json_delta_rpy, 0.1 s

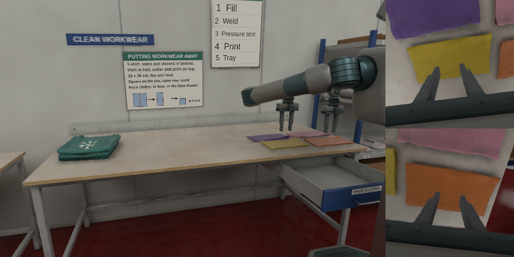R 547 -172 879, 0 0 -100, 1 -100 0, 50. L 574 132 906, -1 1 -100, 0 -100 -1, 49. Base. Camera -725 997 1285, 95 -19 -24, -20 -98 -2

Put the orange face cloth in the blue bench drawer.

{"right": {"position": {"x": 0.4, "y": 0.9, "z": -12.7}}}
